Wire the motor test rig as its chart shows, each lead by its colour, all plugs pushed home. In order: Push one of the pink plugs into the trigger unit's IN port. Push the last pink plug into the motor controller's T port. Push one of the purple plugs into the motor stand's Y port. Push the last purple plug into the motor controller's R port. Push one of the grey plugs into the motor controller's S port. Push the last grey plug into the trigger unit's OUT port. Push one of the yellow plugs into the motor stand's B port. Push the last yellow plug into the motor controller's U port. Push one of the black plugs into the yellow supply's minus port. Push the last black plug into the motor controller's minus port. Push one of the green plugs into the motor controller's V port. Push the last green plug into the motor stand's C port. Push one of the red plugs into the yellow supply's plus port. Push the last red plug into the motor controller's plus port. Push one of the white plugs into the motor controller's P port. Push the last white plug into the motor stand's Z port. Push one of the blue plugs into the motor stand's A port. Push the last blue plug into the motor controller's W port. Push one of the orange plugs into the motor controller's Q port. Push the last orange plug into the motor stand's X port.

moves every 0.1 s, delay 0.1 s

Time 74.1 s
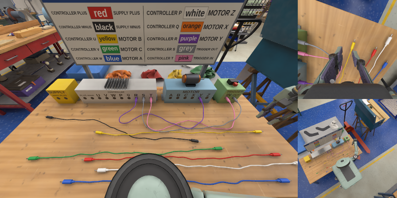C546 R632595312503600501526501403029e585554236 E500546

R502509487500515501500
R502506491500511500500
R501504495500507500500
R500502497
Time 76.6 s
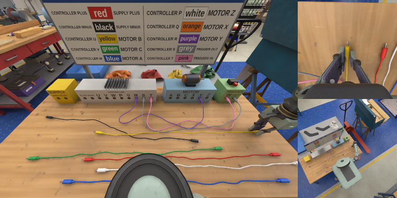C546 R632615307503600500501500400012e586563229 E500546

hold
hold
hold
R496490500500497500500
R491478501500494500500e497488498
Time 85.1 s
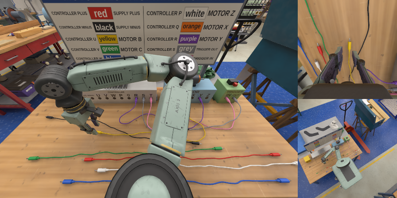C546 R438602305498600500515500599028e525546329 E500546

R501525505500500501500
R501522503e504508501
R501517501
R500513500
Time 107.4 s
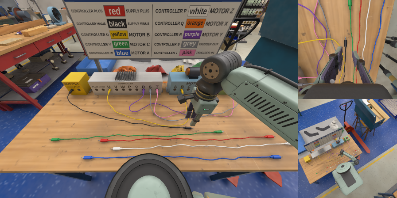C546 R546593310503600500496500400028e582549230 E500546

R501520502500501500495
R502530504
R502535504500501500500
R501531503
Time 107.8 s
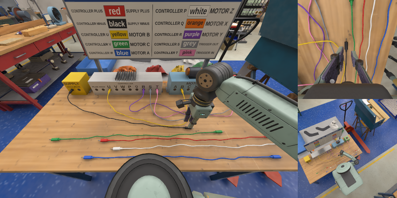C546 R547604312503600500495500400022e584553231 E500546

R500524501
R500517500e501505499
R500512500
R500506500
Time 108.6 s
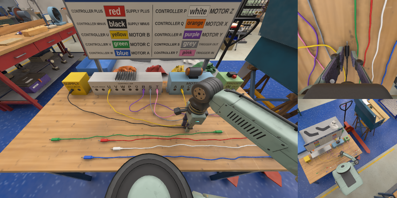C546 R547614312502600501494501400018e585559231 E500546

hold
hold
R500502499
hold
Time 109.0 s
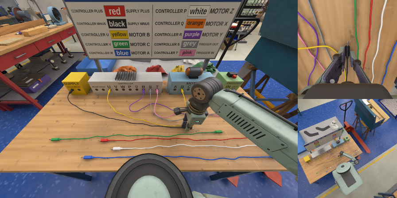C546 R547614312503600501494501400013e585558231 E500546

hold
R496491499499497500500
R491479500499494500500
R484468504500491500500
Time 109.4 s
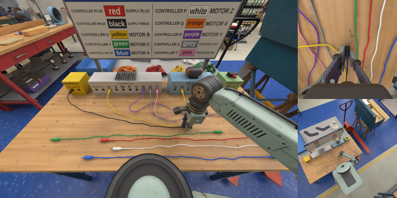C546 R546611312503600500497500400012e585558232 E500546

R477462507500487500500
R469463511499484500500e497477531
R463468514499482500500e495476538
R456477517500481500500
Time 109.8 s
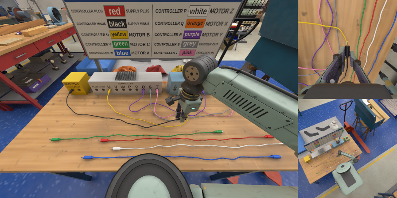C546 R534596316503600500518500402012e584550241 E500546

R452487518500482501500
R450495518500482501500
R450499518500482501500
R449500519500482501500e483498559
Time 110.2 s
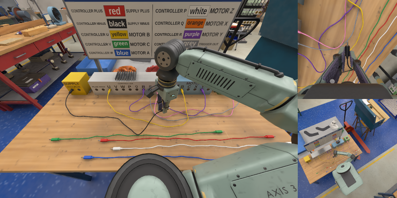C546 R513590324503600501544499410012e580542263 E500546

R448500519501482501500e479506563
R449501519501482501500
R449501519500482501500
R448500519500482500500
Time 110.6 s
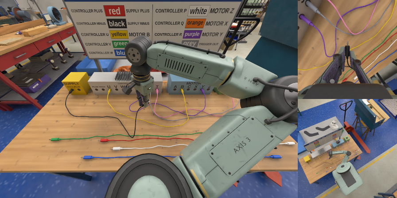C546 R490590332502600502567499426012e571542289 E500546

R449500519501483500500
R449500519501483501500e461511547
R449500519501482501500e459515545
R449501519501482501500e456508537
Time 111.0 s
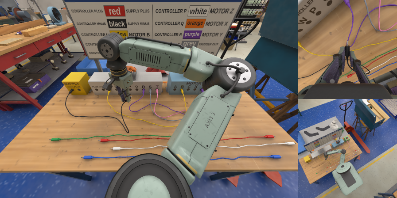C546 R468590340502600502584499447012e554543311 E500546

R448501519501482501500e453504531
R448501519501482501500e453503526
R450502520501483501500
R451504521501482500500
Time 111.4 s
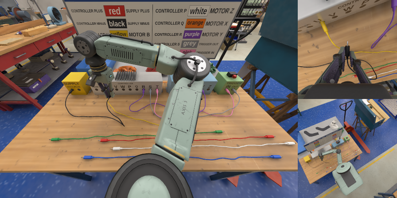C546 R445591349501600502596499472012e533545325 E500546

R454509522501482500500
R464518523501485501500e466512512
R476525522501489501500e477514509
R488525517501494501500e490514506
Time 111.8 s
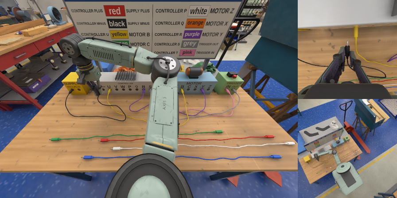C546 R426596358501600502600499496012e513549333 E500546

R497520510
R501511505
hold
R501500500500500500500
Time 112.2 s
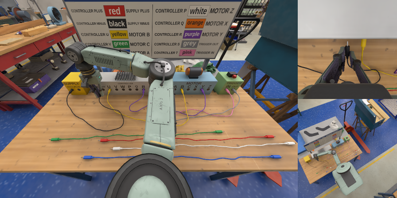C546 R424603362500600503600500499012e510554335 E500546

hold
hold
R500500501
R500500504500499500500
R499500509
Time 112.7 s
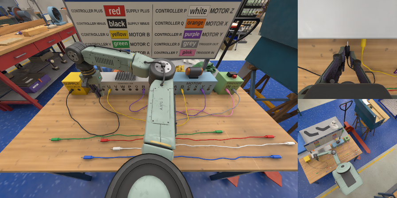C546 R425603362500600503600500499012e510554335 E500546

R499500511499499500500
R499500510
R500500509
R500500510501500500500
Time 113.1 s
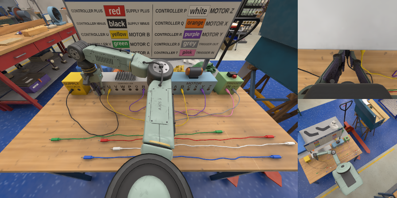C546 R424603366500600502600500501012e508555335 E500546

R500500512
R500500512
R500501511
R500500508
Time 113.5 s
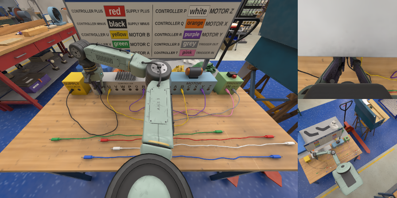C546 R424603369500600501600500501012e507556336 E500546

R500500505
R500500501
R500500499e503496499
R500500499e502496499
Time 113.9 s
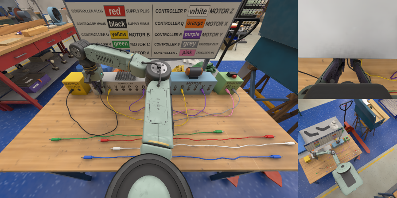C546 R424603369500600502600500501012e507556336 E500546

hold
hold
R500500499500500500516
hold
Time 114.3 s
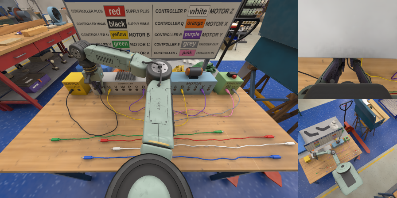C546 R424603369500600503600500501012e508555335 E500546

R500500500
hold
hold
hold
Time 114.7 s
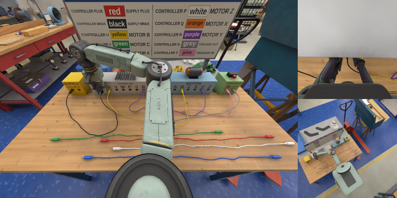C546 R424603369500600503600500501028e508555335 E500546

R500494498
R500484495
R498477489500497500500
R493477481500490500500
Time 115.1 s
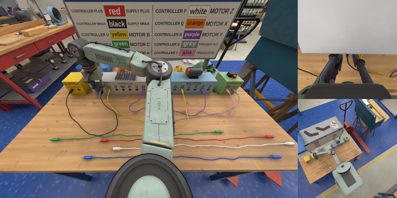C546 R424600368500600503600500501028e508554335 E500546

R489482475500485500500e494489497
R486488472499482500500
R486493471499482500500
R486496470500481500500
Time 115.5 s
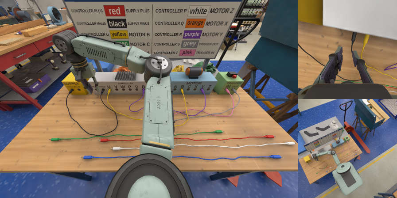C546 R420592358499600502598500521028e506549334 E500546

R486498470500481500500
R486498470499481499500e489498500
R485499470499481499500e488498500
R485500470500481500500e488500500
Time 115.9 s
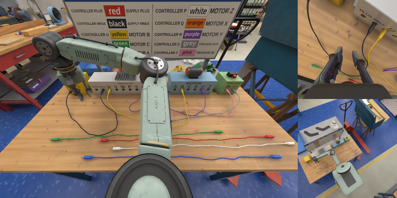C546 R414591344499600502587500549028e502549334 E500546

R485501469500481500500
R486500469499481500500
R486500470499481500500
R486500470499481500500
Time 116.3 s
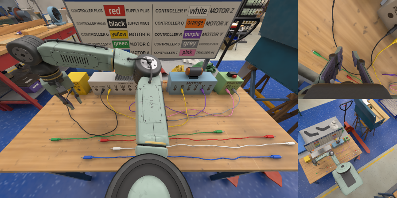C546 R407590331499600502570499572028e496550334 E500546

R486500470500481500500e484500499
R486501470500481500500e482499498
R485502470499481500500e480501498
R486504471499482500500
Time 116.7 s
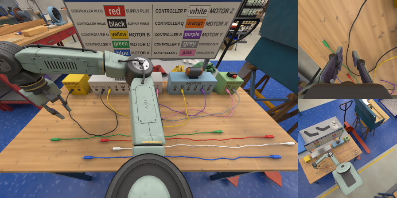C546 R401591317499600501546499589028e488550334 E500546

R486506471500481500500
R487509472500481500500
R488511475500482500500
R489514478500484500500
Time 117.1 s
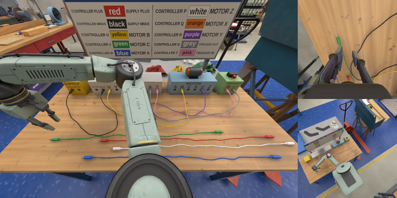C546 R395594305499600501518500598028e478553333 E500546

R491513482499487500500e487506498
R494509487499490500500
R497505493500494500500
R499503497
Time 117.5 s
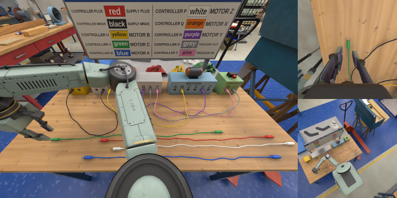C546 R391599297499600500498500600028e472556332 E500546

hold
hold
hold
R500507502500500501497
R500516504500500501496
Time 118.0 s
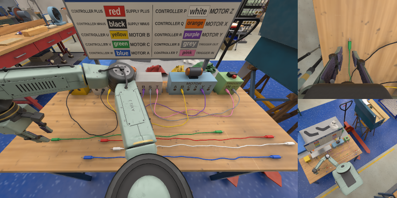C546 R391599296499600500496500600028e472556332 E500546

R500523505500500501500
R500524505500500501500
R500522503500500501500
R500517501e504505502
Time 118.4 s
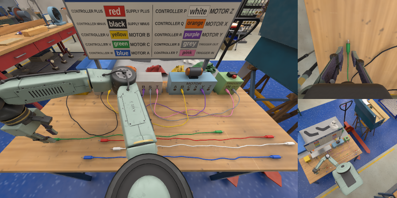C546 R390608298498600500496500600024e473561334 E500546

R500513500e502503501
R500508500
R500504500
hold
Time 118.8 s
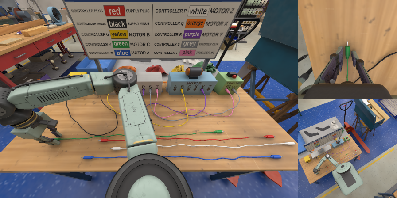C546 R390614298497600500496500600024e474564334 E500546

hold
R500500500500500500476
hold
hold
hold
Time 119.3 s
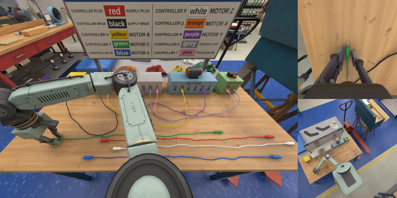C546 R390615298497600500496500600020e474564334 E500546

hold
hold
hold
hold
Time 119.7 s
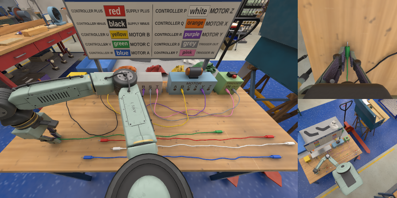C546 R390615298497600500496500600012e474564334 E500546

hold
hold
R504490500500502500500
R508480501500505500500
R512471505500509500500
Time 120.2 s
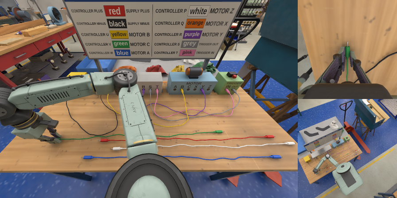C546 R391613298497600500497500600012e475563334 E500546

R514468511500513500500e516481500
R515468515500516500500e518480499
R515473517499518500500e518484499
R516478520499518499500
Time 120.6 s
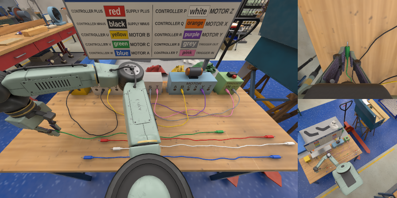C546 R397600302496600501515500599012e481556334 E500546

R518483522500517499500
R519489523500518500500
R520492525500518500500
R522496527500518499500
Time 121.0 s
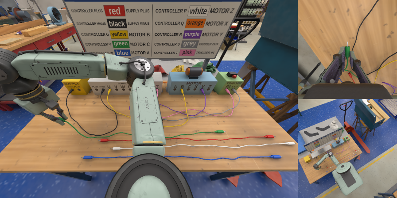C546 R405592311497600501542501591012e491552335 E500546

R522498528501517499500e526496499
R522499528501518500500e527495498
R522500528500518500500e526498498
R523501529500518500500
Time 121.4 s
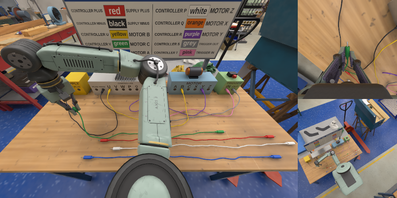C546 R414590324498600502565500576012e503550334 E500546

R522500528500517500500
R522500528500517499500
R523500529500518499500
R523500528500518500500e520497495
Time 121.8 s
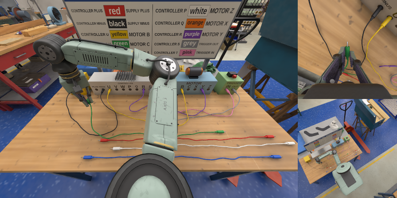C546 R425590337498600502583500555012e513551333 E500546

R523501528501518500500
R522502527501517500500
R523504527500517500500
R523508525500518500500
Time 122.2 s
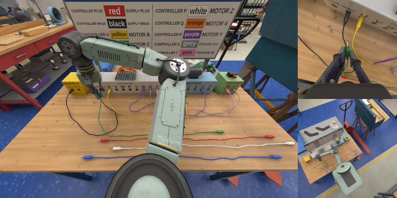C546 R435591349499600503595500531012e522550331 E500546

R522512522500517500500
R519518520501515499500e513504497
R515522517501512499500e511506498
R508521511500506500500e507508500
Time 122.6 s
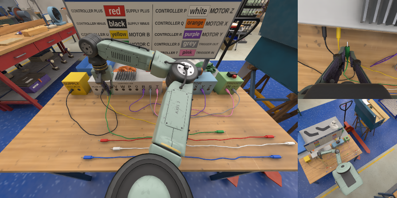C546 R444596359500600503600500506012e528553330 E500546

R503517507
R500509503
hold
hold
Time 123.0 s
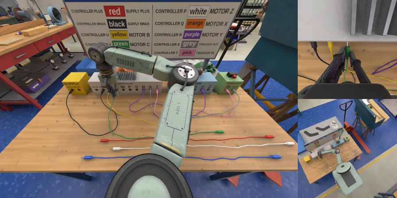C546 R447604362500600502600500500012e530556330 E500546

R500500500
R500500501
R500500505
R499500509
